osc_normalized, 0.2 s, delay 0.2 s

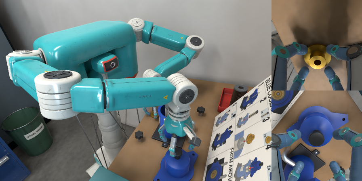R 521 -35 144, 0 0 -100, -96 -30 0, 71, tips 0 -42 122, 42 0 123, 0 42 123, -42 0 123. L 267 138 18, -1 0 -100, 67 74 0, 45, tips 0 30 122, 29 0 122, 0 -28 123, -28 0 122. Base. Camera 713 -342 596, -64 54 -54, 69 71 -12

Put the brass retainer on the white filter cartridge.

[0.000, 0.003, -0.053, 0.000, 0.000, 0.000, 0.14, 0.000, 0.070, 0.000, -0.076, 0.000, 0.000, 0.000, -0.075, 0.000, 0.078, 0.000, 0.000, 0.000, 0.000, 0.000, 0.000, 0.000, 0.000, 0.54, 0.000, -0.058, 0.007, 0.011, 0.000, 0.010, 0.000, 0.041, 0.010, -0.009, 0.000, 0.010, 0.000, 0.000, 0.000]
